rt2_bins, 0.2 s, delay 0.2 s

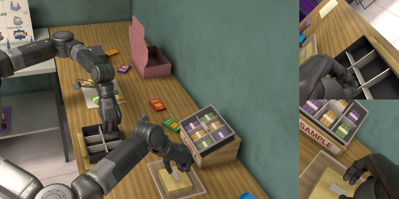R 653 -299 80, 4 0 -100, 100 4 4, 26, tips 15 26 125, 24 67 126, 7 67 125, -10 40 66, -22 39 60. L 470 -33 60, 0 5 -100, -4 100 5, 0, tips 15 -43 124, 24 -50 125, 7 -51 125, -10 -42 59, -22 -41 54. Base. Camera 332 -930 853, 26 77 -58, 95 -29 4

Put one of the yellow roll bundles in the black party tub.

0 128 128 128 128 128 128 186 128 128 128 128 128 128 128 128 128 128 128 128 128 128 128 128 128 136 128 128 128 255 128 126 128 128 129 128 127 129 127 128 128 127 129 128 127 128 128 128
